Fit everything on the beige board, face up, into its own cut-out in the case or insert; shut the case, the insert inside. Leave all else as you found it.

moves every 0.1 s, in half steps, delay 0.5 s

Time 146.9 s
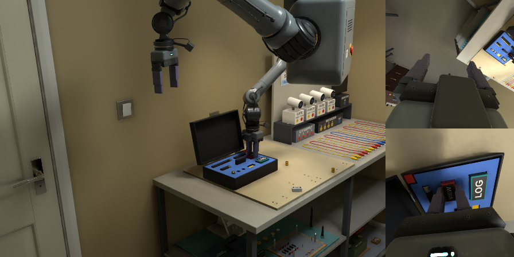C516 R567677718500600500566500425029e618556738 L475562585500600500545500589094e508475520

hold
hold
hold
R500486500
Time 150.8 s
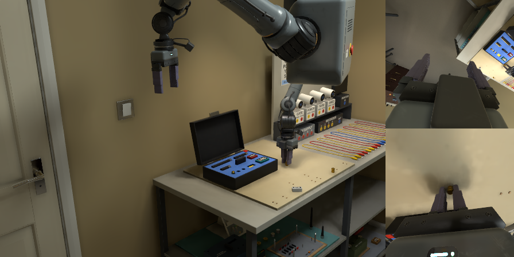C516 R610689720500600500567500425015e641552738 L475562585500600500545500589094e507475520

R501484498
R497466498
R482446491
R460432477
R438436462
R424450451
R415466447498500499500
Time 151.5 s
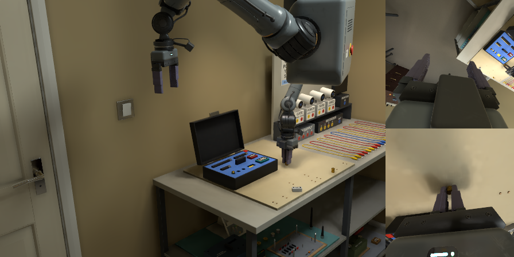C516 R610688720500600500567500426014e641551739 L475562585500600500545500589094e507475520

R413476445
R410482443e416530498
R410486443
R410492446
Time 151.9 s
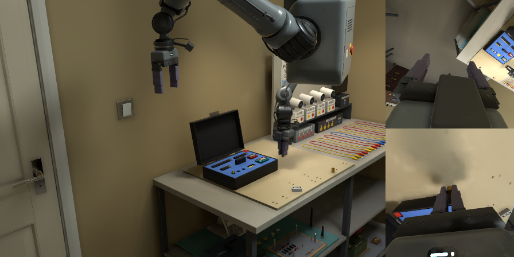C516 R602675715499600500567501425014e643545740 L475562585500600500545500589094e507475520

R412496444
R410500443
R413506445
R427514454
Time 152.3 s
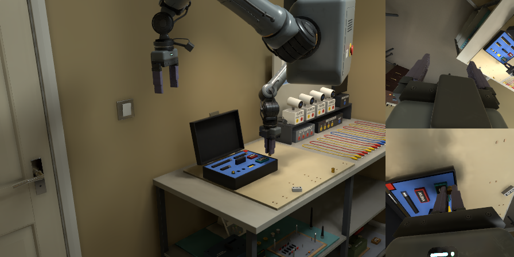C516 R583668702500600500567500425014e629551740 L475562585500600500545500589094e507475520

R446520466
R471524482e464514477
R491524495
R499516502
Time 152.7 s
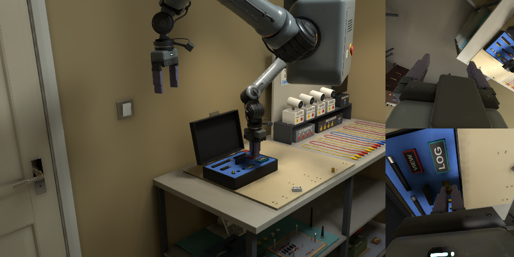C516 R563667690500600500567500425014e609559735 L475562585500600500545500589094e508475520

R502508501
R500504500
hold
hold
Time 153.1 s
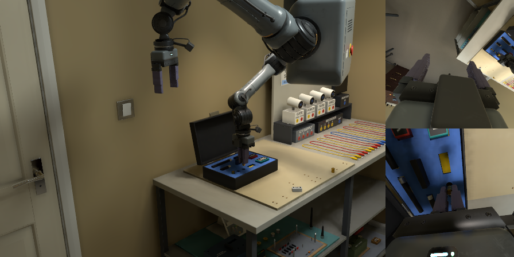C516 R551671682501600500567499425014e596564728 L475562585500600500545500589094e508475520

hold
R503502500
R503504500
R501508498
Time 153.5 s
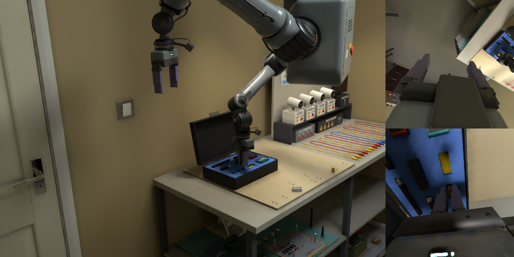C516 R551674682500600500567500425014e596565727 L475562585500600500545500589094e508475520

R500510500
R500510500
R500510500
R500512500
R500510500500500500510
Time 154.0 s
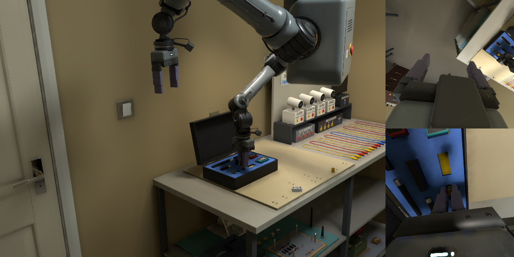C516 R551675682500600500567500425014e596565727 L475562585500600500545500589094e508475520

hold
hold
hold
hold
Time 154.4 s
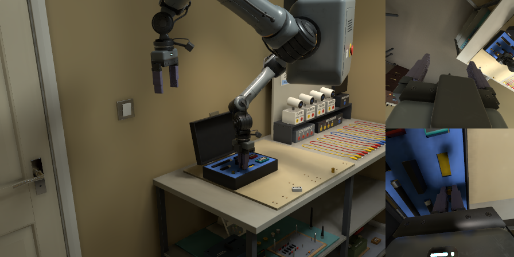C516 R551677682500600500567500425014e596567726 L475562585500600500545500589094e508475520

hold
hold
hold
R500484500
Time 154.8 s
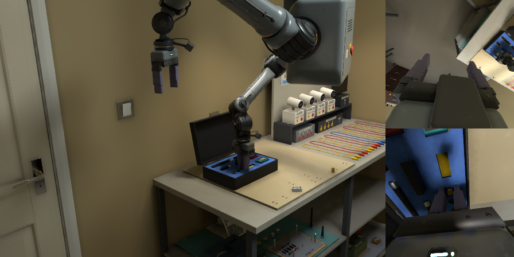C516 R551678682500600500567500425024e596567726 L475562585500600500545500589094e508475520

R505470496500498500500
R533472477500486500500
R564482456500472500532
R584492444500466500500e519500508
R585498442500466500500
R587502443500466500500
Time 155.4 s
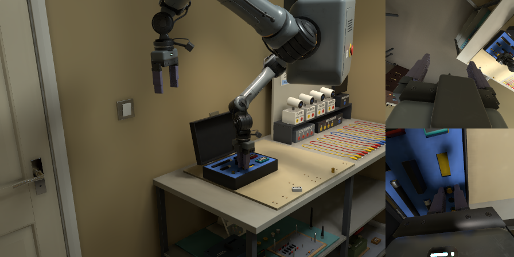C516 R551675682500600500567500426024e596567726 L475562585500600500545500589094e508475520

R588504442500464500500
R588506442500464500500
R587508441500466500500e507524485
R585512442500466500500e499524482
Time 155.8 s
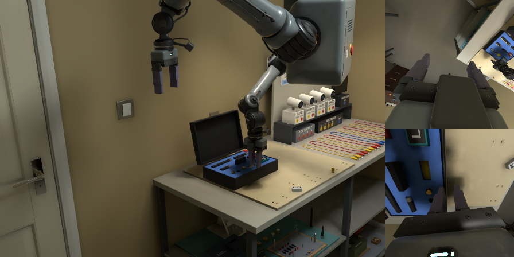C516 R566672672500600500581500441024e600565728 L475562585500600500545500589094e508475520

R580514446500466500500
R568520454500470500500
R553526465498476499500
R529526482
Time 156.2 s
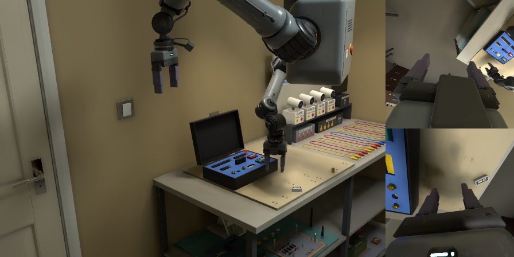C516 R586673660500600500594500465056e605570727 L475562585500600500545500589094e508475520

R508522496500496500500
R499512502
hold
hold
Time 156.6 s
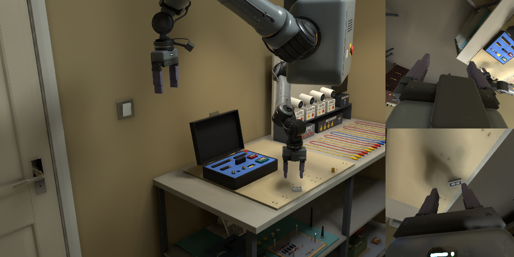C516 R602677649500600500599500489056e605576723 L475562585500600500545500589094e508475520

hold
R499522502
R499542502
R500542500e514518488
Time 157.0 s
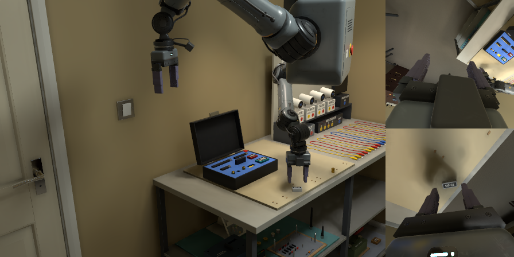C516 R604681647500600500600500493056e605578721 L475562585500600500545500589094e507475520

R500532500e517516491
R502518501
hold
hold
R500500500500500500474
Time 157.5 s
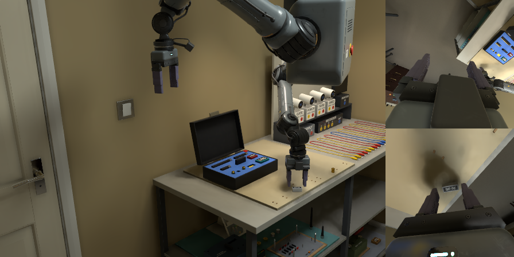C516 R604687647500600500600500493056e604579719 L475562585500600500545500589094e508475520

hold
hold
hold
hold
hold
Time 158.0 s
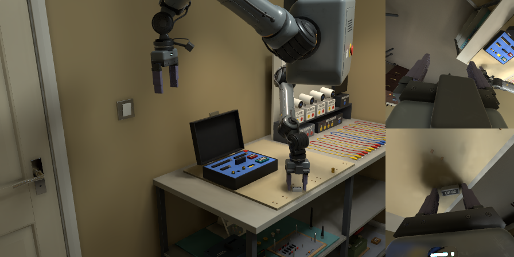C516 R604690648500600500600500493056e606581718 L475562585500600500545500589094e508475520

hold
hold
R499486502500498500500
R492470507500494500500
R472462529500484500500
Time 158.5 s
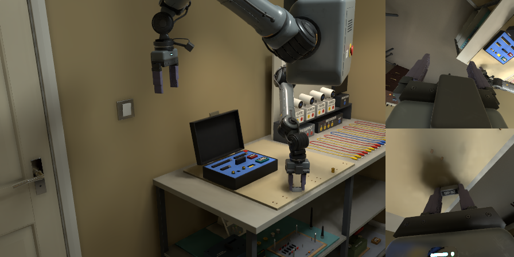C516 R604690647500600500600500493041e606581718 L475562585500600500545500589094e508475520

R452460552500472500500
R439462566500466500500
R435466568500464500500e471440534
R433470570501464498500
R430472570501464498500
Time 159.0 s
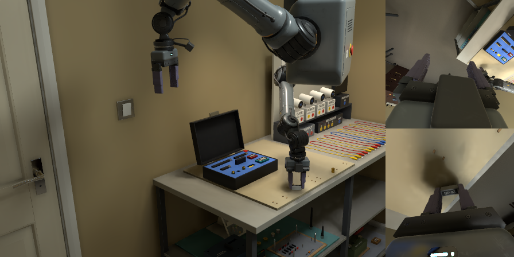C516 R603687648500600500600500495041e606580720 L475562585500600500545500589094e508475520

R432474571500464500500
R431476573500464500500
R431480573500464500500e485452516
R432484569500466500500e483456512
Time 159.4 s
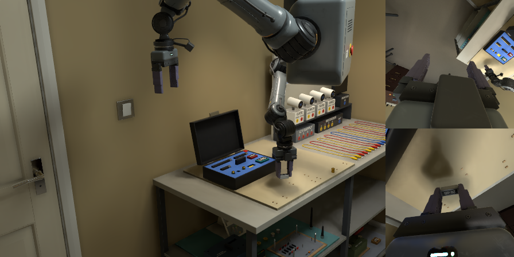C516 R591678661500600500598500519041e602568727 L475562585500600500545500589094e508475520

R443494560500470500500e484470505
R457506545500476500500
R476516524502488501500
R491520508502496501500
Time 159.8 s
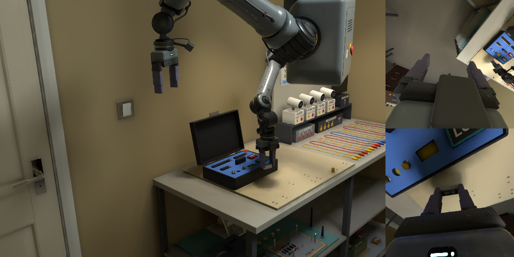C516 R575673677500600500589500546041e598556733 L475562585500600500545500589094e508475520

R501516498
R501508498
R500504500
hold
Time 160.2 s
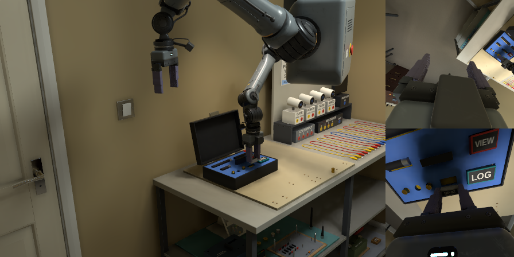C516 R563671690501600500576500565041e595550734 L475562585500600500545500589094e507475520

hold
hold
R500502500
R501504498
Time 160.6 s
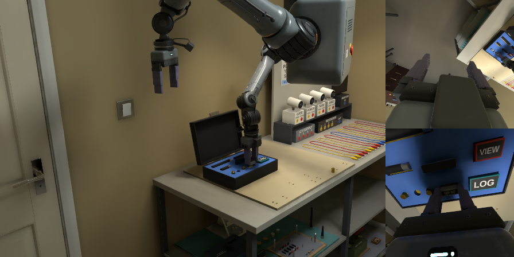C516 R562674691500600501575500566041e594551733 L475562585500600500545500589094e507475520

R501508498
R500510500
R499510502
R502510501500500500510
R502508501500500500509
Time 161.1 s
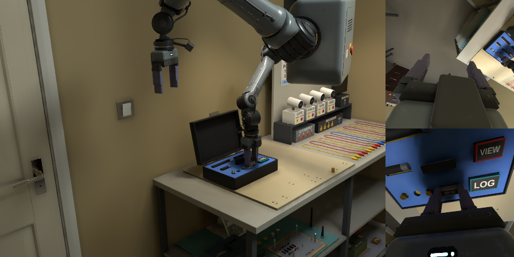C516 R562675691500600501575500566041e594552733 L475562585500600500545500589094e507475520

hold
hold
hold
hold
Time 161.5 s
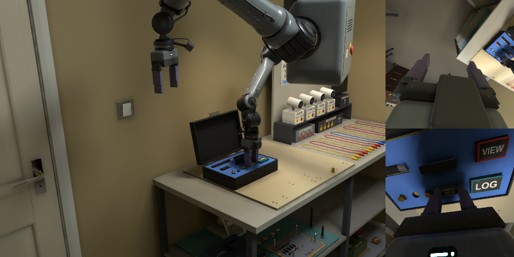C516 R562677691500600501575500566041e593553732 L475562585500600500545500589094e507475520

hold
hold
R501486498
R508472499
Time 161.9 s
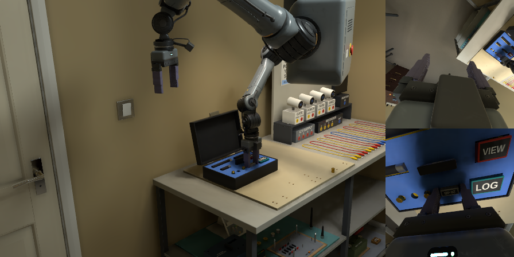C516 R562678691500600501575500566050e594554732 L475562585500600500545500589094e507475520

R540474501e548492522
R576482500500500500479
R601492500
R601496500e595502521
R602498498
R605500498e600494512
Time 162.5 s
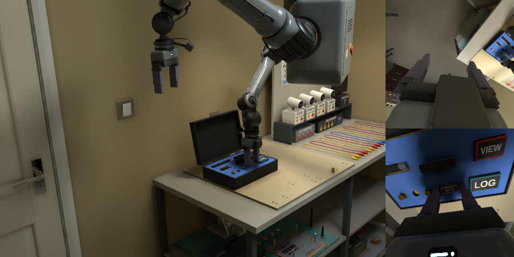C516 R563675691500600501575500566050e595552733 L475562585500600500545500589094e507475520

R601500500e602490506
R604502500e598486500
R603504501e594480497
R603504501
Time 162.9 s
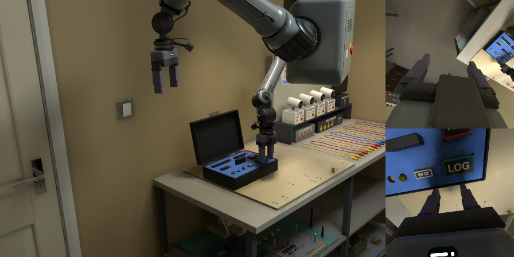C516 R582672691500600501575500566050e613551739 L475562585500600500545500589094e508475520

R604504500
R601506500e567476489
R601506500e562480485
R604508500
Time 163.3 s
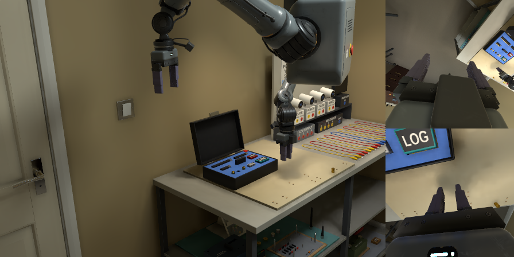C516 R605672691500600501575500566029e634550740 L475562585500600500545500589094e508475520

R603510501
R596512501
R581516500
R561522499
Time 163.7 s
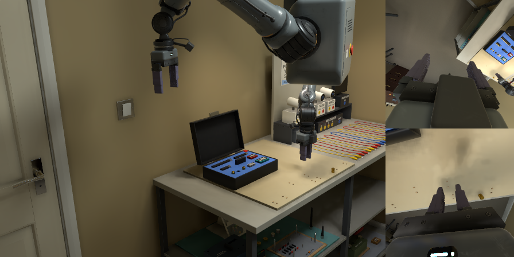C516 R628673692500600500575500566029e651545738 L475562585500600500545500589094e508475520

R533524500
R510522500
Re500510497
R498504499
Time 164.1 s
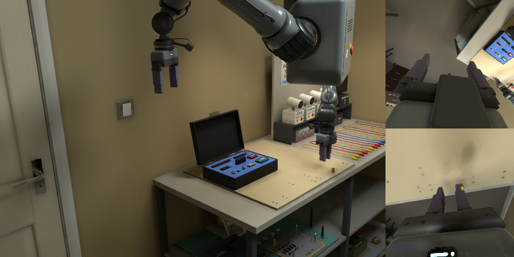C516 R651676692500600500575500566029e659542736 L475562585500600500545500589094e508475520

hold
hold
R498518503
R498536506
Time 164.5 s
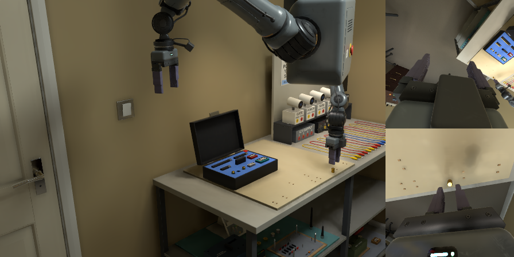C516 R659681692500600500575500566029e659546735 L475562585500600500545500589094e508475520

R498538503
R500530503
R502518501
hold
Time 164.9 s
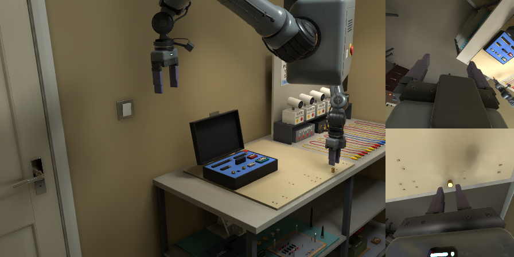C516 R659681692500600500575500566029e659547735 L475562585500600500545500589094e508475520

hold
R500498500500500500478
hold
R500500500
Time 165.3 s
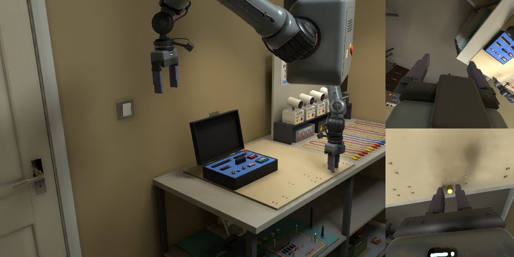C516 R659689693500600500575500566029e656553733 L475562585500600500545500589094e508475520

hold
hold
hold
hold
hold
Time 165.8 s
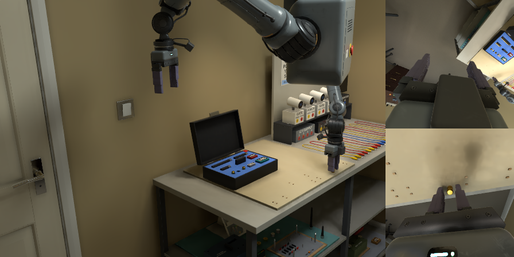C516 R659689693500600500575500566029e656554733 L475562585500600500545500589094e508475520

R497486500
R488472499
R455468496
R420470489
R399474487
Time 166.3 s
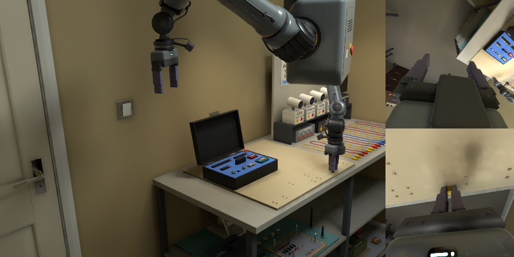C516 R659689693500600500575500566014e656554733 L475562585500600500545500589094e508475520

R395478485
R393482485
R393482485
R394482486
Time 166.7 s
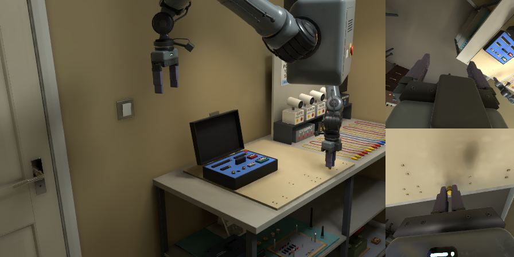C516 R652683692500600500575500566014e657550734 L475562585500600500545500589094e508475520

R393484485
R393484485e432530503
R393484485
R393486488
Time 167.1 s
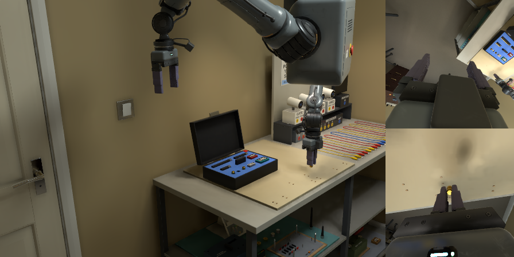C516 R629679688500600500575500566014e652550736 L475562585500600500545500589094e508475520

R394488486498500499500
R394488484
R393488485
R393488485e409520480
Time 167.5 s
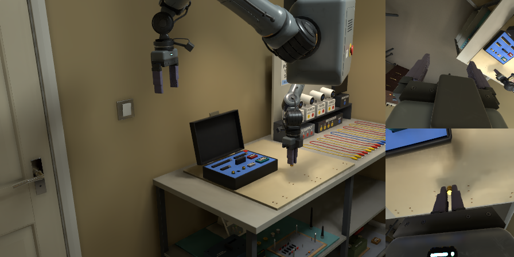C516 R605675685500600500575500566014e640556737 L475562585500600500545500589094e507475520

R393488485
R393490485
R397494486
R410502489
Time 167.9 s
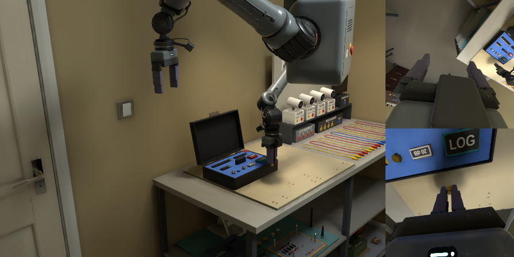C516 R581672681500600500575500566014e623563735 L475562585500600500545500589094e507475520

R432508490
R464516495
R488520499
R502516501
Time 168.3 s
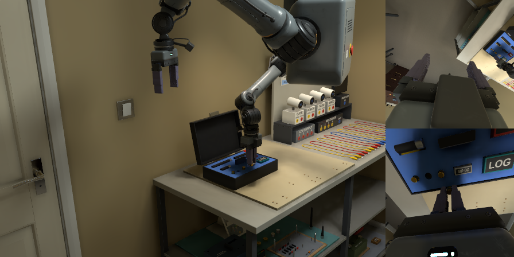C516 R557669678500600500575500566014e604567729 L475562585500600500545500589094e508475520

R500508500
R500504500
R500504500
hold
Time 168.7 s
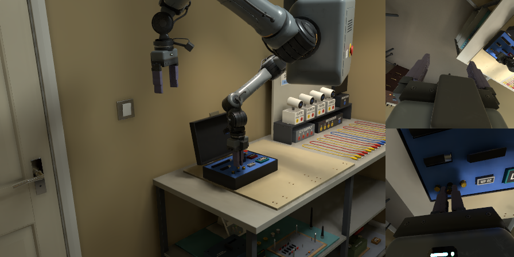C516 R545672676501600500575500566014e592569723 L475562585500600500545500589094e508475520

hold
hold
R502502501
R502504501
